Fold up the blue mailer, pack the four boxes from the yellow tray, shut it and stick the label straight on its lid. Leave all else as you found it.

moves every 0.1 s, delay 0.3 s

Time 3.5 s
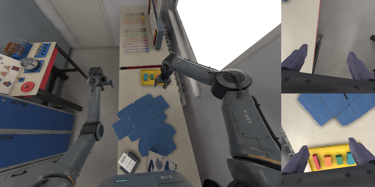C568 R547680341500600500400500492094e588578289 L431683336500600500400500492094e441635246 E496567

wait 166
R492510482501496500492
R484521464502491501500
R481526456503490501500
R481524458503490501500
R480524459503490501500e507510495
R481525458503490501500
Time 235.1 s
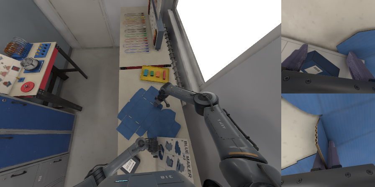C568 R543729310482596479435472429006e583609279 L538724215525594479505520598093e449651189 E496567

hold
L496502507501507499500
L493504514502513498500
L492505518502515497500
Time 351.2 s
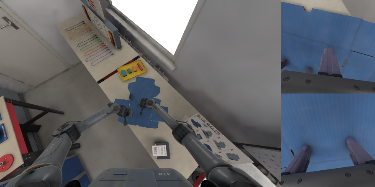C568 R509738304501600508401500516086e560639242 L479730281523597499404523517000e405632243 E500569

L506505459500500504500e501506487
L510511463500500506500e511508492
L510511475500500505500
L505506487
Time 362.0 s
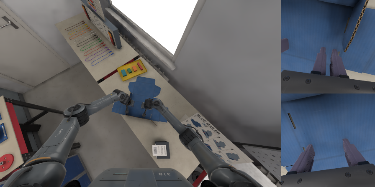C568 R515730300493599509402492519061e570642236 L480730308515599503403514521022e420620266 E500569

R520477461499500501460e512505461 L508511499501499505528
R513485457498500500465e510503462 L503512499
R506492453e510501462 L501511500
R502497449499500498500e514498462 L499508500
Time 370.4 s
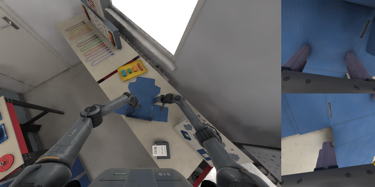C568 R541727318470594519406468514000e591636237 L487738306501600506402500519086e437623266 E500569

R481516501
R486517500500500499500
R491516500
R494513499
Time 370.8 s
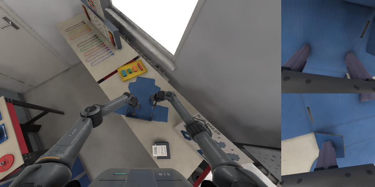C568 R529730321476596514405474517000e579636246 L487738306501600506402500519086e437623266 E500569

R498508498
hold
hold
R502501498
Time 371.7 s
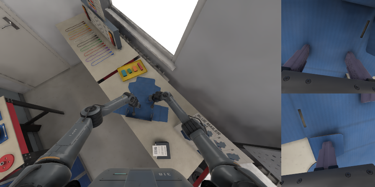C568 R527733321477597513405475517000e573635249 L487738306501600506402500519086e438623266 E500569

R518475503493501491500
R513477505492500491500
R506480506492500492540
R501487504495500494540
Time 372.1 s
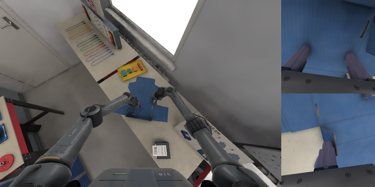C568 R536722322487599506403486519000e578633250 L487738306501600506402500519086e437623266 E500569

R500496501497500496540
R499500499498500498540
R499499500499500498540
R499499500499500498535
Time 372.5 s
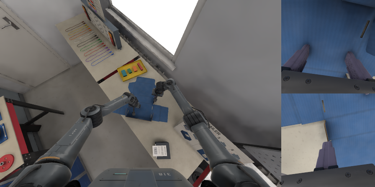C568 R538715325496600498402497520000e573628258 L487738306501600506402500519086e437623265 E500569

R499500500
R500501499499500499500
R501501498
hold
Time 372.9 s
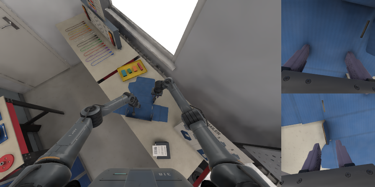C568 R537714326499600496402500520042e570626261 L487738306501600506402500519086e437623266 E500569

hold
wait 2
R502501497
R502502497
hold
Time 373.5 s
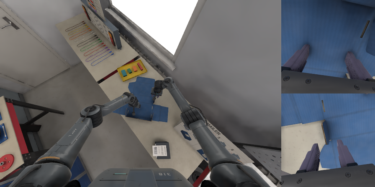C568 R537714326500600495402501520043e569625262 L487738306501600506402500519086e437623266 E500569

hold
hold
R500513498500499500500
R500525499
R500528498
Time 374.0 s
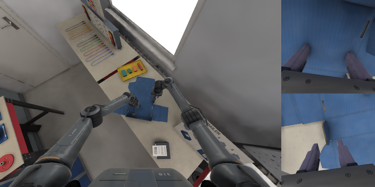C568 R537715325500600495402501520043e570626261 L487738306501600506402500519086e437623266 E500569

R500524498500499500500
R501515497
R501505498
hold
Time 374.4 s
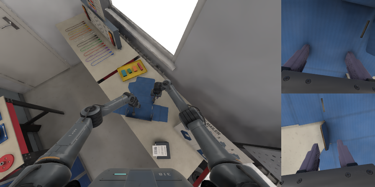C568 R537723326500600495402501519043e566625263 L487738306501600506402500519086e437623266 E500569

R502501498500501500460
R501501498500500500460
R501501498500500500460
hold
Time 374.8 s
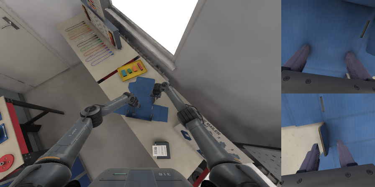C568 R537727325500600495402501518043e565624263 L487738306501600506402500519086e437623266 E500569

hold
R501501498500500500464
hold
hold
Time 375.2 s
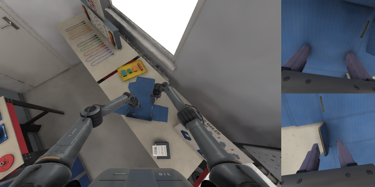C568 R537727325500600495402500519036e565624263 L487738306501600506402500519086e437623266 E500569

R501500497
R500496491503500499500
R499491484507500499500
R498490480508500499500
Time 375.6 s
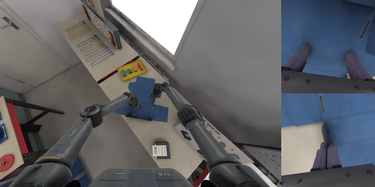C568 R537727325499600496402500519006e565625263 L487738306501600506402500519086e437623266 E500569

R497492479508500498500
R496493479508500498500
R496495478508499499500
R495497478508499499500
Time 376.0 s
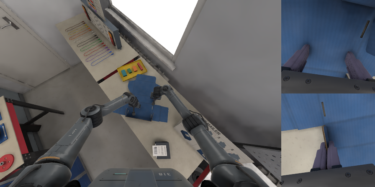C568 R536724320501600505402500519006e575632253 L487738306501600506402500520086e437623266 E500569

R494499476507499500500 L498512497501498500500
R492502476506499500500
R491505476506499500500
R491510475506498500500
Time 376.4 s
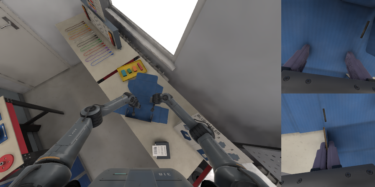C568 R535722312505598519402502520007e585636241 L487738305502600505402500522085e437623266 E500569

R491514475505497500500e512496498
R493516480503497500500
R495517486502497501500
R496518488
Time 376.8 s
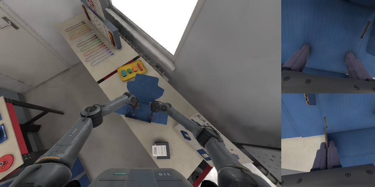C568 R534723305508594532402501521006e593636236 L487738305501600505403500523085e438623266 E500569

R497518491498497501500
R498517495
hold
hold
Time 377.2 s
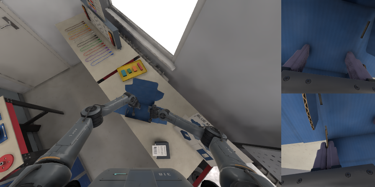C568 R532725299509592539402501521006e596634236 L487738305501600505403500523085e438623266 E500569

hold
hold
R502511500
R501513497
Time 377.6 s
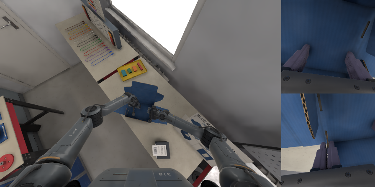C568 R531726297508592538402500520007e596635236 L487738305501600505403500523085e438623266 E500569

R500514494
R500513494
R499512493
R499511493
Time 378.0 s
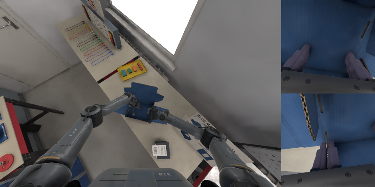C568 R531727296508592538402500520007e596635236 L487738305501600505403500522085e438623266 E500569

R498510493
R498509493
R499509495
R499509496
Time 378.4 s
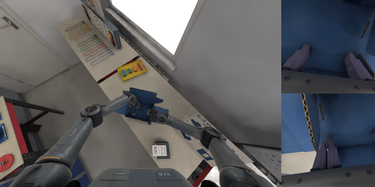C568 R530729294508592538402500520007e596635235 L487738305501600505403500522085e438623266 E500569

hold
hold
L497493496501499497460
L497474492501500495460e463492504
L496461489500501495460e458486506
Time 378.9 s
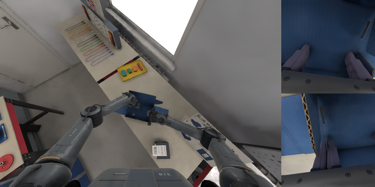C568 R530731293508592538402500519007e595635235 L487738305501600505403500522085e438623266 E500569

L495459485499502496460
L489463473498502496460
L483468464497501497460
L479478456496500499460
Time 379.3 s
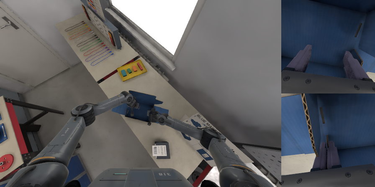C568 R530730293507592538402500519006e595635235 L487728303506600505403505524069e425620267 E500569

L479487453496500500460e468497485
L477496449497500501468e471498483
L477503451498500502500
L482512466498500501500
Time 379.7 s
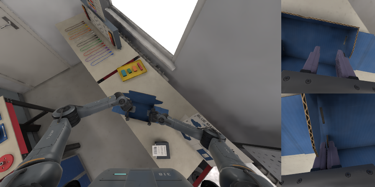C568 R530730293507592538402500519006e595635235 L480714289511599502404510525032e408617264 E500569

L487520484
L491522498
L493521506
L497513511
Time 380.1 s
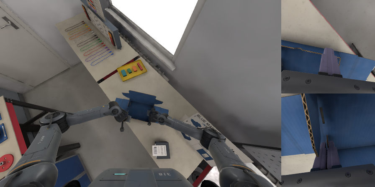C568 R530731293507592538402500519006e595635235 L472715270509600499403509524000e397617256 E500569

L499505512
L500501514
L499501512
L499501507500500501500
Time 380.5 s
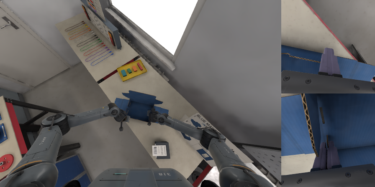C568 R530731293508592538402500519006e595635235 L469723272509600498403509524000e398619255 E500569

L497500503
L480498502500500500500e486491498
L461496503e473485493
L455498511501500500500e473484493
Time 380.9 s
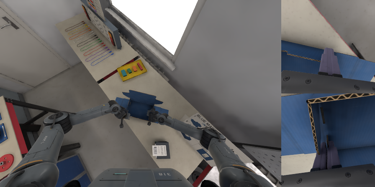C568 R530731293507592538402500520007e595635235 L469723277509600498403509525000e400619257 E500569

L461501521
L464502531501500500500
L467504536502500500500
L468508538
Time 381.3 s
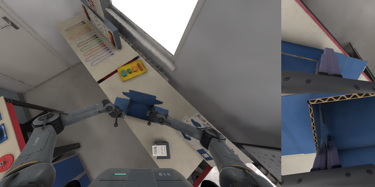C568 R530731293507592538402500520007e595635235 L456722280509600499403509525000e392614255 E500569

L470511538
L472514537501500501500
L473518535501500502500
L476519533500500503500
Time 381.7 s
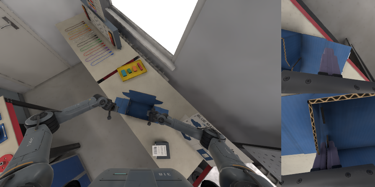C568 R530730293507592538402500519007e595635235 L442724296509600501404508525000e390611256 E500569

L480518528
L489515515500500502500
L496512502500499503500
L501512497501499503500
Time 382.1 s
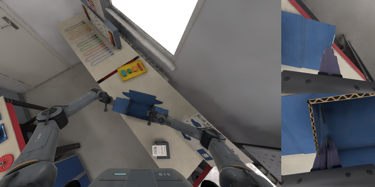C568 R530730293507592538402500520007e595635235 L431731313507600501403506525000e399613262 E500569

L502511497501500503500
L504507497
L505502497
L507501496
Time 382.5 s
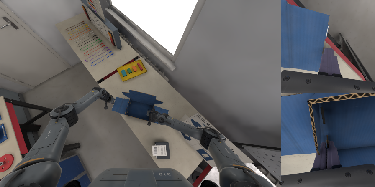C568 R530731293507592538402500519007e595635235 L428737317504600501403503524000e408616265 E500569

L509501496500500499500
L510498496502500496500e489496498
L510494496504501492500
L511490496505501490500
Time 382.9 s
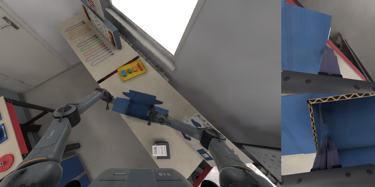C568 R530731293507592538402500520007e595635235 L430739316501600502403501524000e410617265 E500569

L512487495505501489500
L514484495504501490500
L517482495504502490500
L519481494503502490500
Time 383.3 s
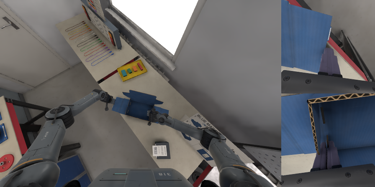C568 R530730293508592538402500520007e596635235 L430736316508599507403506525000e402615262 E500569

L522480494502502491500
L524481493501501492500
L524484493500501493500
L516491495500501495500
